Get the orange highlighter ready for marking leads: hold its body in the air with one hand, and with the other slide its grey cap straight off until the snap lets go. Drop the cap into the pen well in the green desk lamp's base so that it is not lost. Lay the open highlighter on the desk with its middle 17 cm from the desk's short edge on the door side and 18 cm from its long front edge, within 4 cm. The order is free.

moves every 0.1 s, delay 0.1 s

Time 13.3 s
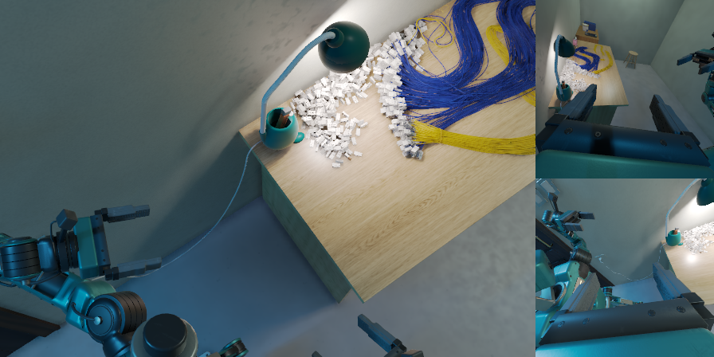C569 R529738274439544565578522558094e565775198 L449739320593528524528489405094e359784321

hold
R500502500 L500502500
R500507500e500507500 L500507500e500507500
R500514500e500515500 L500514500e500514501
R500520500e500520500 L500520500e500520500
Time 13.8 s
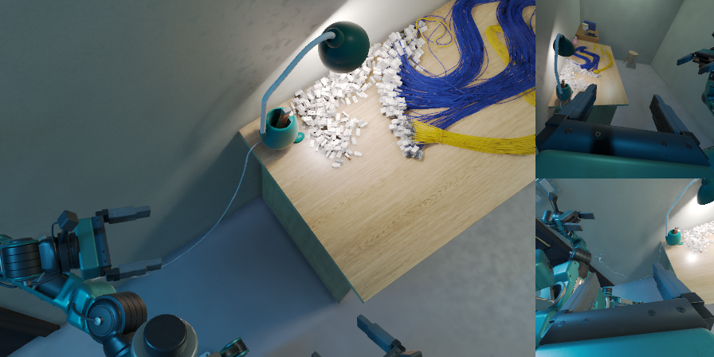C569 R529740274439544566578522558094e565776197 L449741319593528524528489405094e359786321

R500525500e500524499 L500525500e500525497
R500525500e500524498 L500525500e500525497
R500522500e500521499 L500522500e500523499
R500519500e500519500 L500519500e500519500
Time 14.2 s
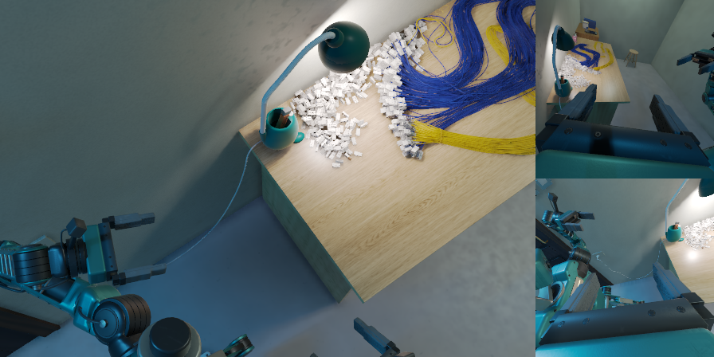C569 R529751274439544566578522558094e565786197 L449752319593528524528489405094e359796320

R500518500e500518500 L500518500e500518500
R500517500e500517500 L500517500e500517500
R500515500e500516501 L500516500e500515501
R500517500e500517501 L500517500e500517501
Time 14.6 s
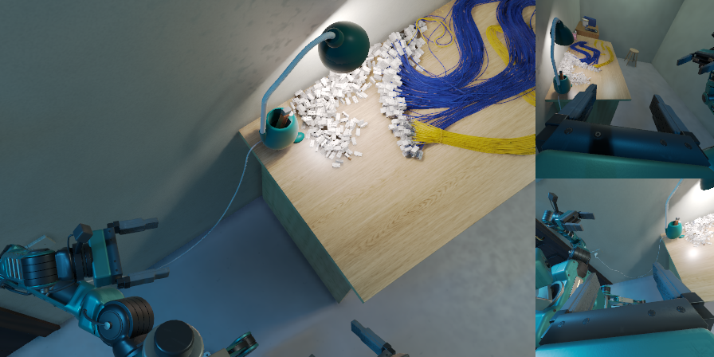C569 R529759274439544566578522558094e565795197 L449760319593528524528489405094e359805320

R500518500e500518500 L500518500e500518500
R500518500e500518500 L500518500e500518500
R500517500e500517500 L500517500e500517501
R500514500e500515502 L500513500e500513503
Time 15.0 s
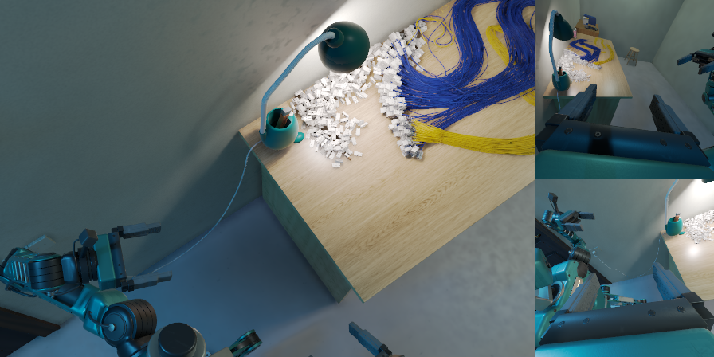C569 R529767274439544566578522558094e565803197 L449768319593528524528489405094e359813320

R500507500e500508502 L500507500e500506504
hold
hold
L500500500
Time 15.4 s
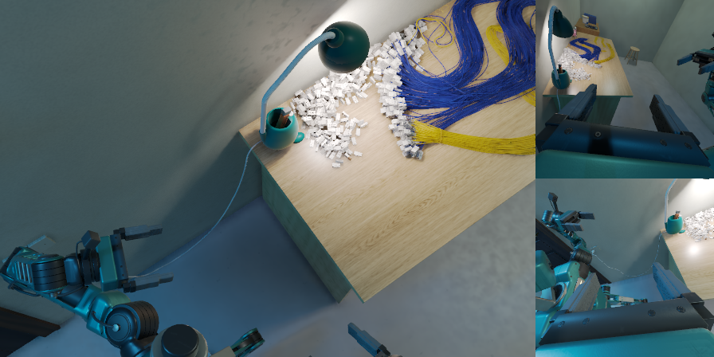C569 R529769274439544566578522558094e565807198 L449771319593528524528489405094e359816322

hold
L500500500500500500460
L499502504500500500460
L498505511499500500460
L495510522499499500461
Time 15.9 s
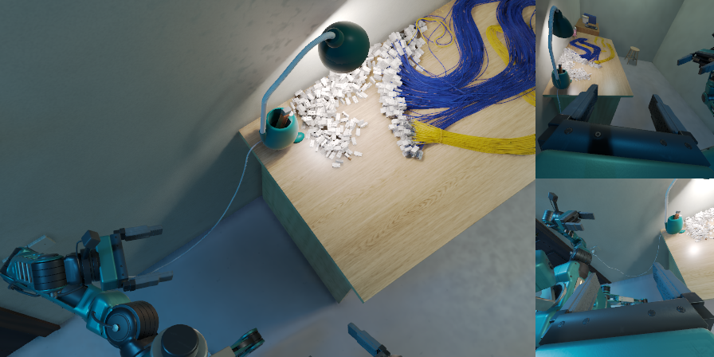C569 R529769274439544566578522558094e565807198 L449771320593528524528489405085e359816321

L493514533498498500500
L496518542498496500500
L501521547498493501500
L508523549497490503500
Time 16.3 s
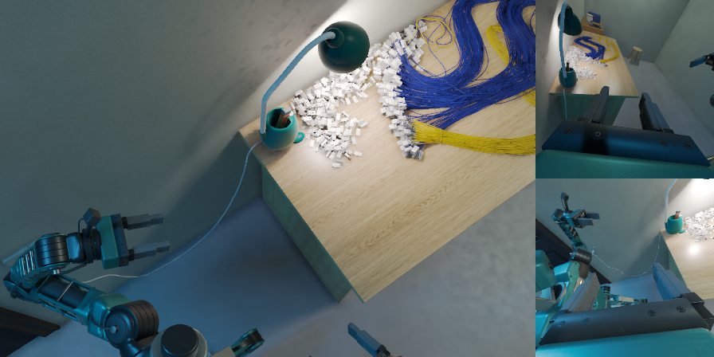C569 R528770274439544566578522558094e565807198 L448777334592528526530486406049e359824316

L514523549497488504500
L520523546498486505500e498481509
L524522544498484505500
L528521542498483505500
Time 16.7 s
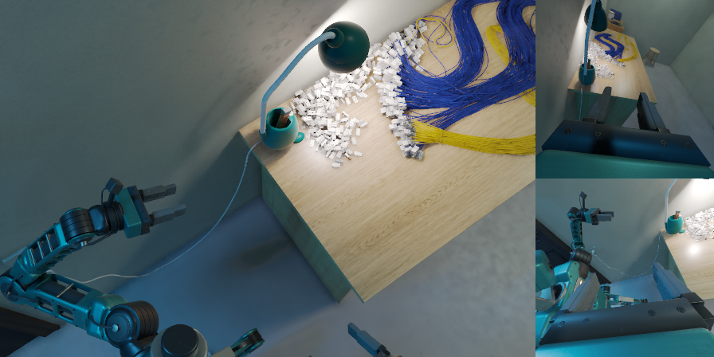C569 R528769274439544566578522558094e565806197 L454787355585535539547485413046e358820316

L530521540498483505500
L531520537499482506500e525471546
L532518535499482506500e536479553
L533517534499482505500
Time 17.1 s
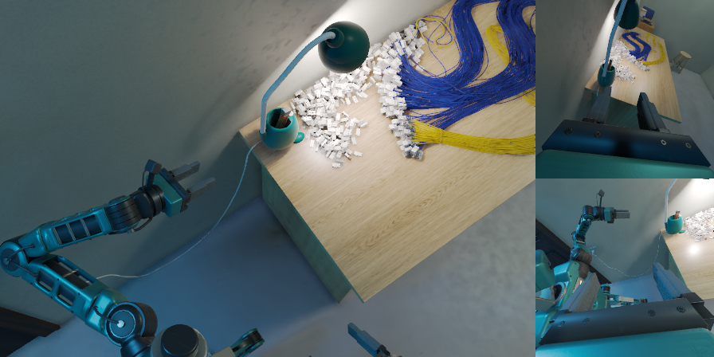C569 R528770274439544566578522558094e565807197 L467796373569543558568488428046e363806331

L533517532498482505500
L534516529498482506500
L534516528499482506500
L534516527499482506500
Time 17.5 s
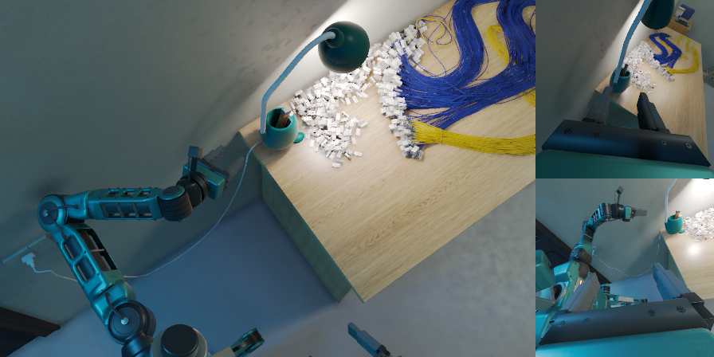C569 R528770274439544566578522558094e565807197 L481804387547550572586493449046e386801353

L533515526499482506500
Re500500501 L533515525499482506500e564501517
L533515524499483507500
L533514523500483507500
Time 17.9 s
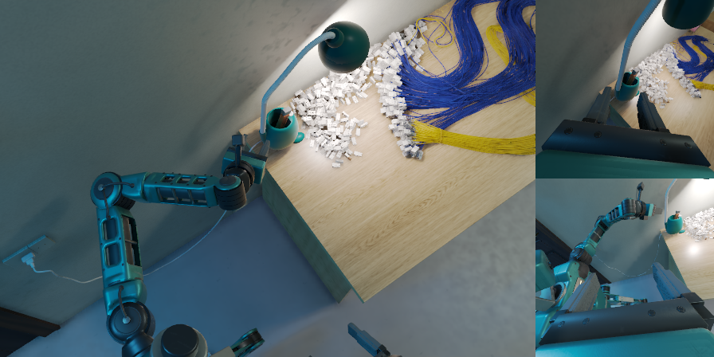C569 R529770274439544566578522558094e565807198 L496811399521555581596502474046e414803363

Re500500501 L533515521500483506500e561496499
L532515521499483507500e559486493
L531514522499483507500e562482487
L526513521500485507500e557483482
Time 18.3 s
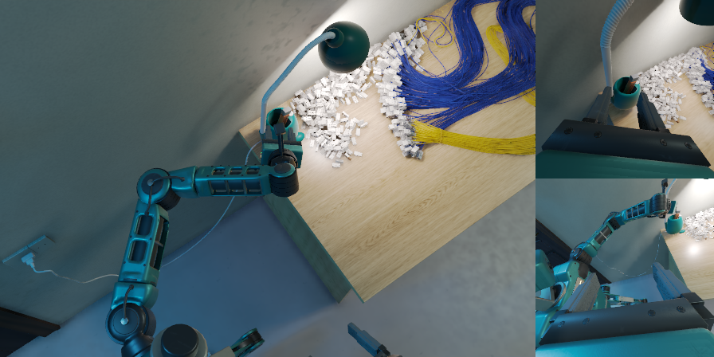C569 R528770274439544566578522558094e565807198 L509818409493557582599513499046e441800363

L520512520501487506500e553490479
L514509517501490505500
L508508512500493504500
L503506507
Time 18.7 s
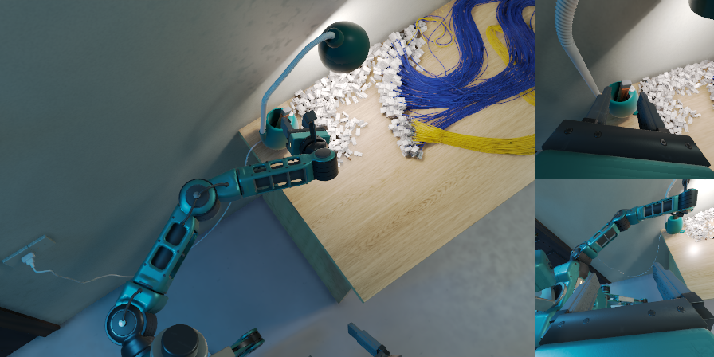C569 R529769274439544565578522558094e565807198 L518823419470555578595523520046e464796354

L502502502500499500500
L502501499500500500500
L501501499
hold
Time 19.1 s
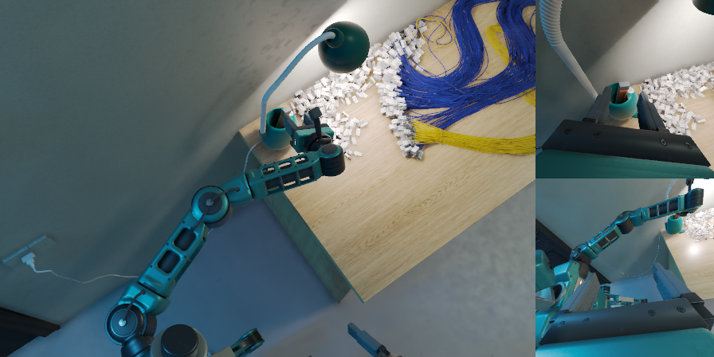C569 R529770274439544566578522558094e565807198 L519824420467554577594525523046e469797351

L499501502
L498503506
L495508512501501500500
L491512519
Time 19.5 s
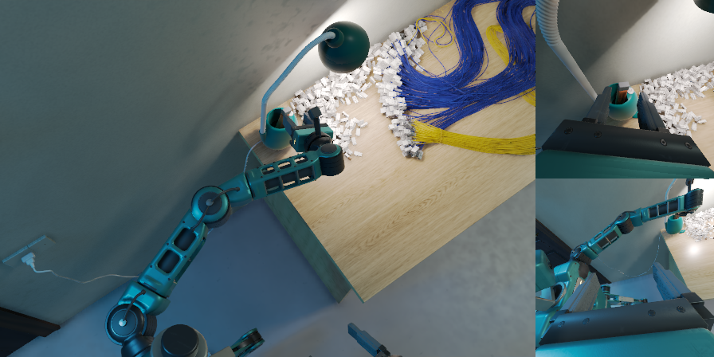C569 R529770274439544566578522558094e565807198 L519825422467554577594525523046e469797351

L490513521501500500490
L492512518501500500500
L494510514
L495507511
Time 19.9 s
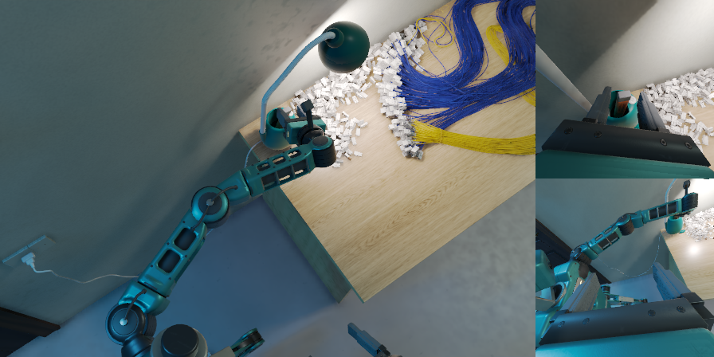C569 R529770274439544566578522558094e565807198 L515830430467553578594525522045e468800352

L497504507
hold
hold
L500500500500500500464
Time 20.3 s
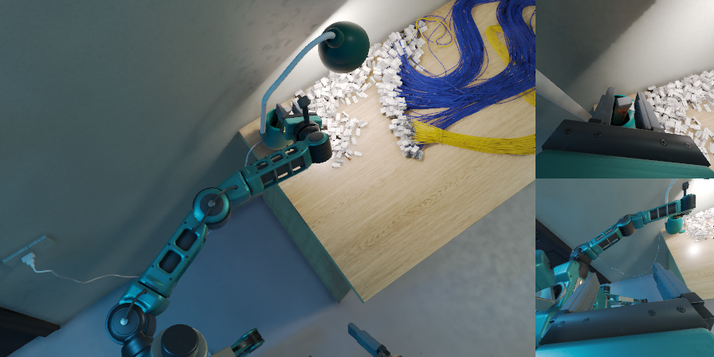C569 R529770274439544566578522558094e565807198 L513832433468553578594525522036e468801352

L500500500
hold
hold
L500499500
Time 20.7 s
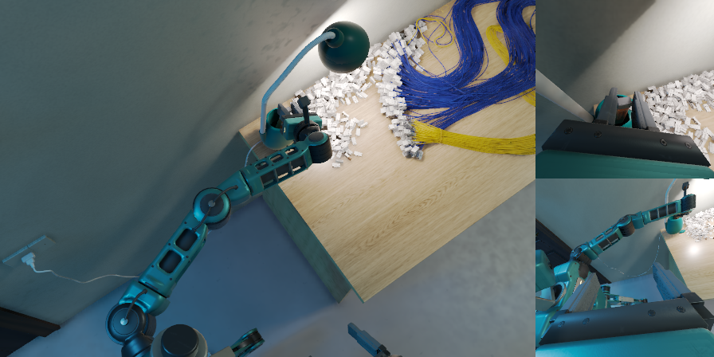C569 R529770274439544566578522558094e565807198 L513832433467553578594525522027e468801352

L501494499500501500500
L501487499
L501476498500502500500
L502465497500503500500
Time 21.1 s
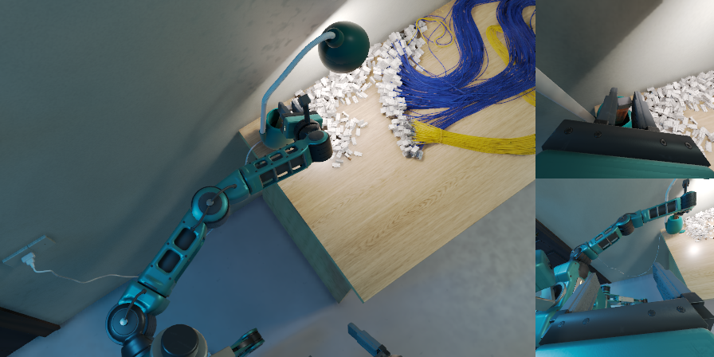C569 R529770274439544565578522558094e565807198 L514828433468553579594525521027e468800352

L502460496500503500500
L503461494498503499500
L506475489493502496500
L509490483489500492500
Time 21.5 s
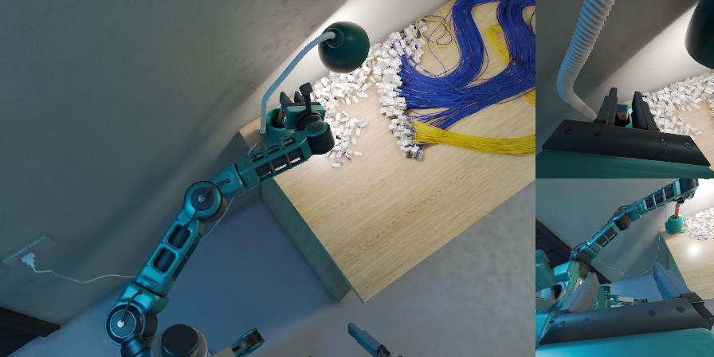C569 R529770274439544565578522558094e565807198 L515812430473556579596524516026e465792352

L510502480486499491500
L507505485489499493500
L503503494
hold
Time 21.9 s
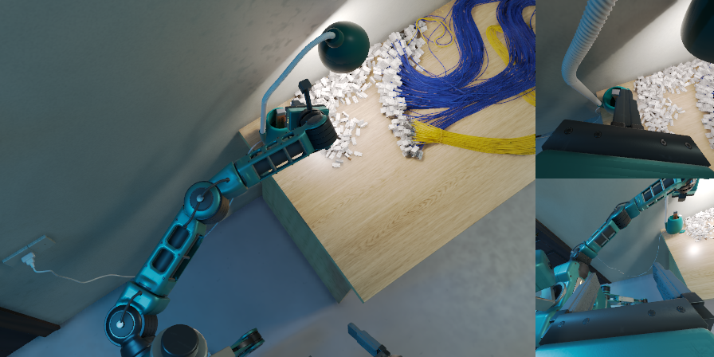C569 R529770274439544565578522558094e565807198 L518812423479570568598516514000e467789351

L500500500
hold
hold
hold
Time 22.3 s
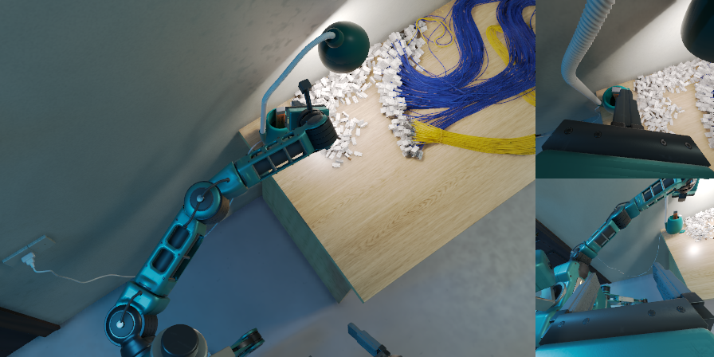C569 R529770274439544565578522558094e565807198 L518812423479570568598516514000e467789351

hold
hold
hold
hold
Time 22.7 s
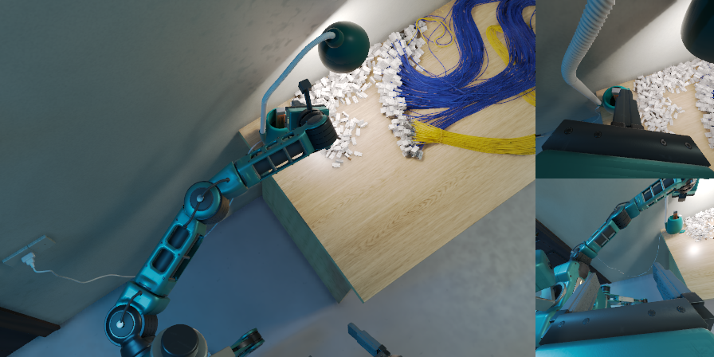C569 R529770274439544566578522558094e565807198 L518812423479570568598516514000e467789351

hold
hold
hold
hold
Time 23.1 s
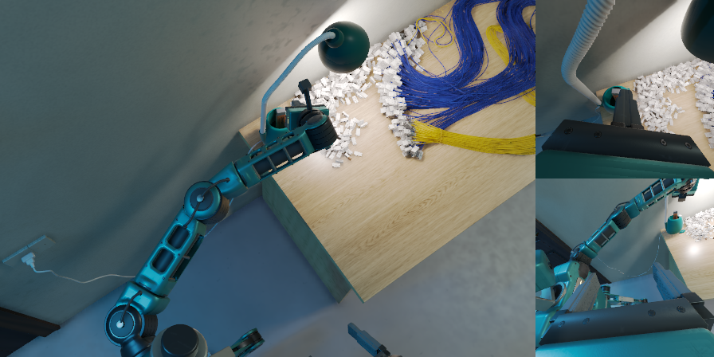C569 R529770274439544566578522558094e565807198 L518812423479570568598516514000e467789351

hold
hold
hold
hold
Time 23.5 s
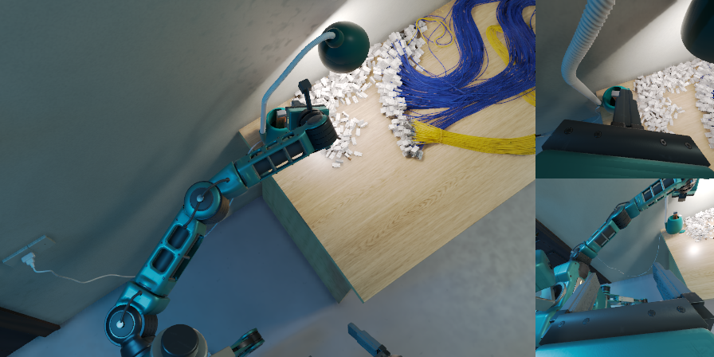C569 R529770274439544566578522558094e565807198 L518812423479570568598516514000e467789351

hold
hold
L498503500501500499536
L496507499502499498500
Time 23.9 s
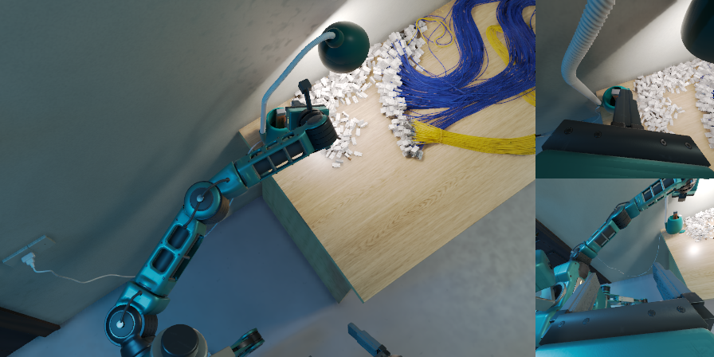C569 R529770274439544566578522558094e565807198 L518812423480570568598515514000e467789351

L493513499503499496500
L491518498505498494500
L488520498506498493500
L489519498505498494500
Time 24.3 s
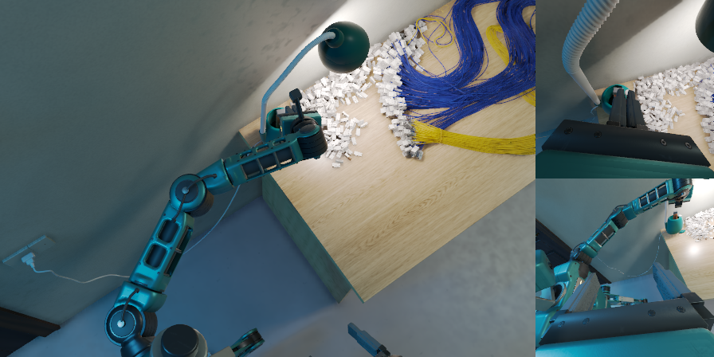C569 R529770274439544565578522558094e565807198 L515818423483567572598507517010e458792357

L492514498504498496500
L496509498502499497500
L498505499
hold
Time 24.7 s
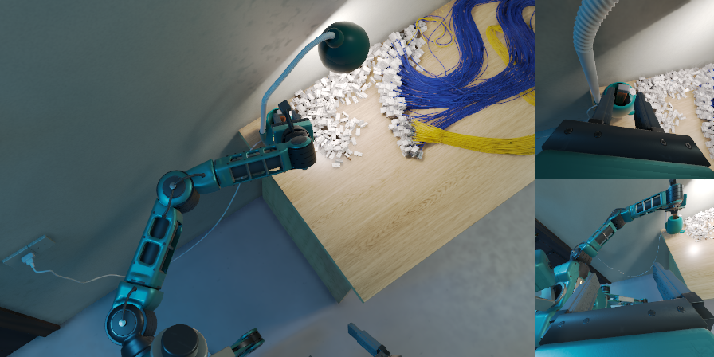C569 R529770274439544565578522558094e565807198 L512824422486564575598500519036e449796360

L500500500500500500500
hold
L500500501
L499502504
L499505507
L497510513
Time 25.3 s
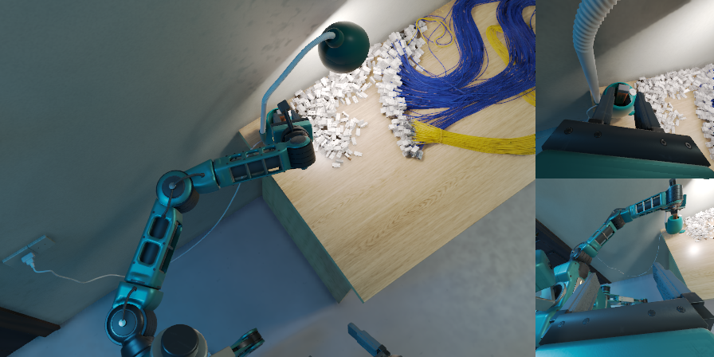C569 R529770274439544565578522558094e565807198 L512824423486564575598500519036e449797360

L496513517500499500500
L497513516
L498510512
L498508509
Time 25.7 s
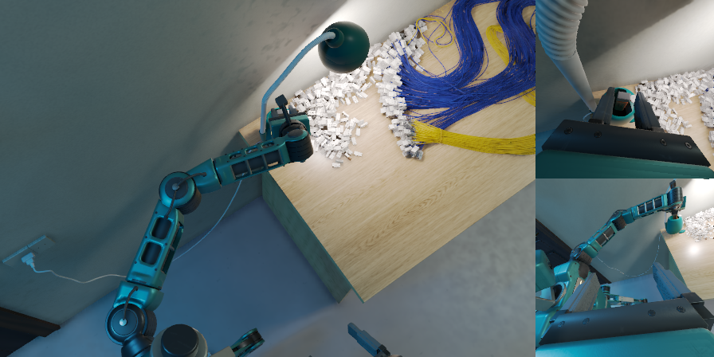C569 R529770274439544566578522558094e565807198 L510829429485565575598500520036e450799360

L498506507
L499503504
hold
hold
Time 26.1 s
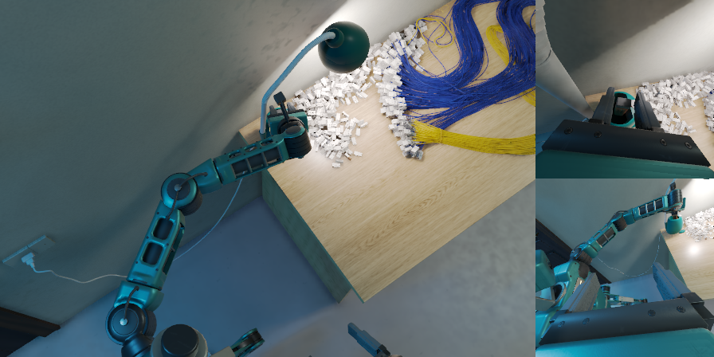C569 R529770274439544566578522558094e565807198 L510832432485565575598500519036e451800360

L500500500501500500464
hold
hold
hold
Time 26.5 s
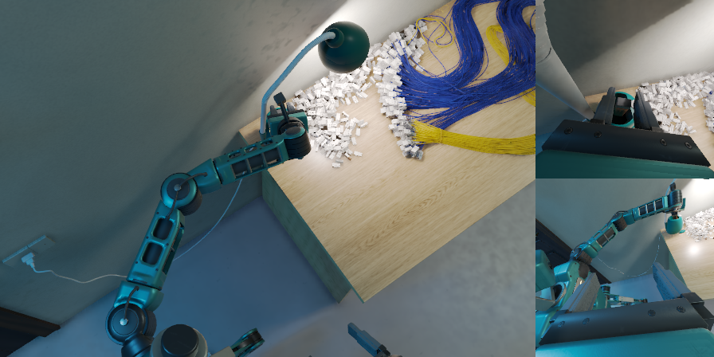C569 R529770274439544566578522558094e565807198 L510832432485564576598500519029e451800360

hold
hold
L500499499
L500493499
L501485499
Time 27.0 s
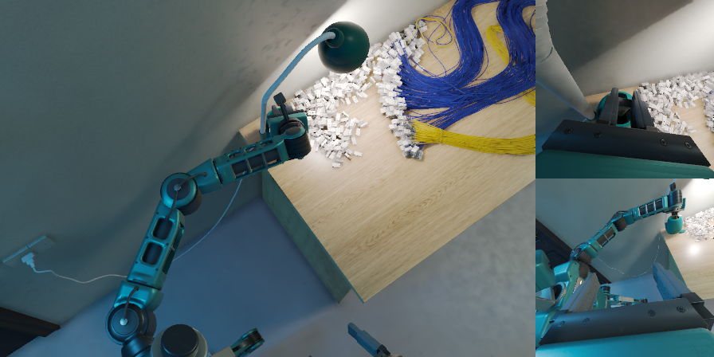C569 R529770274439544565578522558094e565807198 L510832432485564576598500519024e451800360

L502474498
L503464497499500500500
L504458496
L505461493497499499500
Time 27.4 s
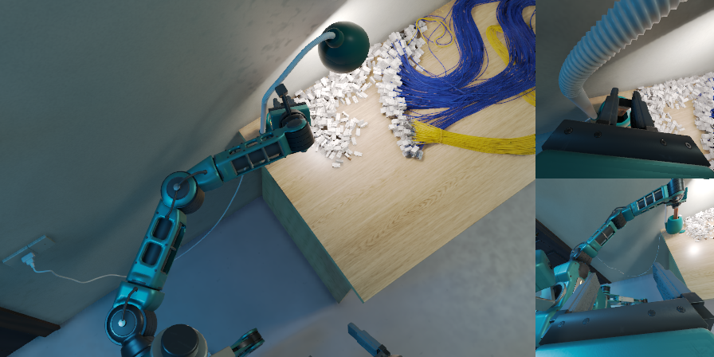C569 R529770274439544565578522558094e565807198 L511818431485565575598500519024e452795359

L507477486492499496500
L510495479487498494500
L511506477484497493500
L512509476483498492500
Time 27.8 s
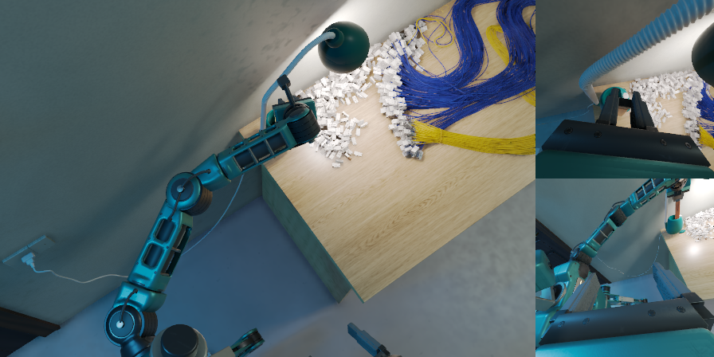C569 R528770274439544565578522558094e565807198 L514811424488576564597496522024e457789357

L511510476483498492500
R500501501500500500460 L511511476483498492500
R502504505500500499460 L511511476484498492500
R504508512500500498460 L511510475484498492500
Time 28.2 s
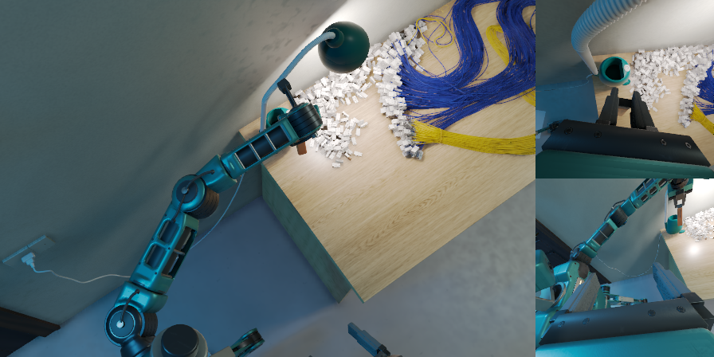C569 R529770275439544566578522558094e565807198 L519815413497591542596491527024e460789355

R508515522500501496460 L512510475483497492500
R511521531500501495463 L512509476483497492500
R514525538500501494500 L511509476483498492500
R515528542500501493500 L511509475484498492500
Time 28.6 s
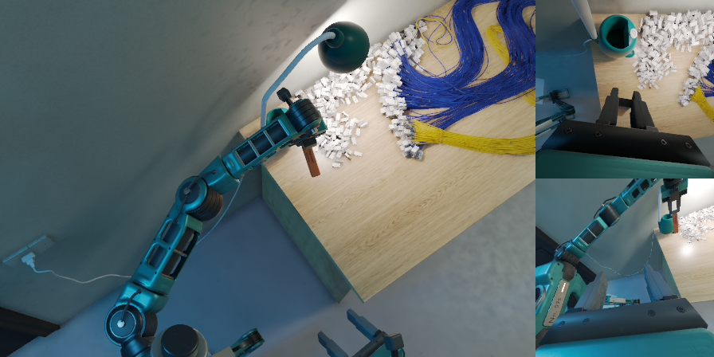C569 R533777286442548566580517558060e564808202 L524820402507598517593487534024e462790354

R515529543500502492500 L511508475484498493500
R515529542500502492500 L511507476483498493500
R516528542501501493500 L512508475483498492500
R516529543501501493500 L512508475483498492500
